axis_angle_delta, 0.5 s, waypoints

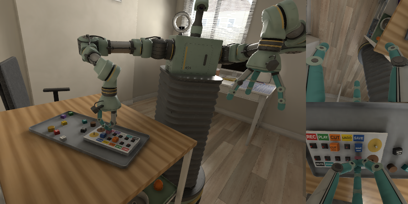R 359 -452 53, 1 0 -100, -86 -51 -1, 0, tips 0 -4 146, 6 4 146, -5 5 146. L 534 30 275, 0 0 -100, 0 -100 0, 142, tips 0 82 147, 71 -41 147, -71 -41 147. Base. Camera 986 -390 419, -92 17 -35, 15 98 10

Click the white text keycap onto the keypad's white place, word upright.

right position: 0.5 -6.4 2.0; rotation: 0.03 0.02 -1.00 5.3; gripper: 2.6; thumb: 0.0 -1.8 0.1; index: 1.3 0.7 0.1; middle: -1.5 0.6 0.1
left position: 0.0 -0.1 0.0; rotation: 0.72 0.69 0.07 0.1
base: 0.0 0.0 0.0
